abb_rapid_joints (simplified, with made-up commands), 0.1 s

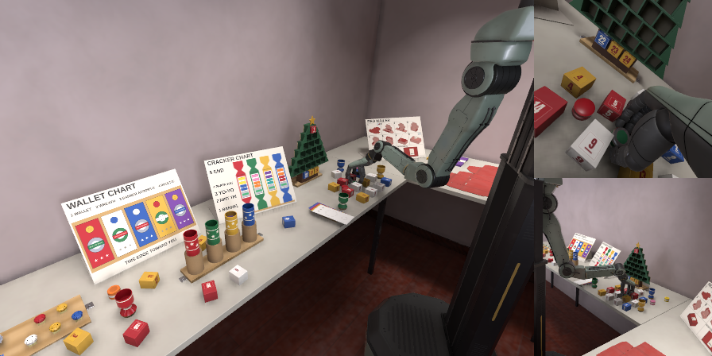R joints 56 12 86 19 -66 -33, 458 -422 23, 0 0 -100, 90 -44 0, 33, tips 19 28 149, 31 80 150, 8 80 150, -13 48 80. Torso joints 699. Base. Camera 403 1112 727, 33 -85 -42, -93 -35 -2
MoveAbsJ [56.2,12.0,85.7,19.5,-65.9,-33.0], v10, fine, tool0;
g_MoveTo 33.1;
Set_thumb [19.2,27.9,148.8];
Set_index [30.8,80.1,150.3];
Set_middle [7.7,80.3,149.7];
Set_ring [-13.3,48.4,79.6];
Set_torso [699.3];
Set_base [0.0,0.0,0.0];

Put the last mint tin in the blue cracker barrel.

MoveAbsJ [56.2,12.0,85.8,19.5,-65.9,-33.1], v10, fine, tool0;
g_MoveTo 17.0;
Set_thumb [20.2,36.7,147.3];
Set_index [30.3,76.0,149.4];
Set_middle [7.8,79.5,148.7];
Set_ring [-13.3,48.3,76.7];
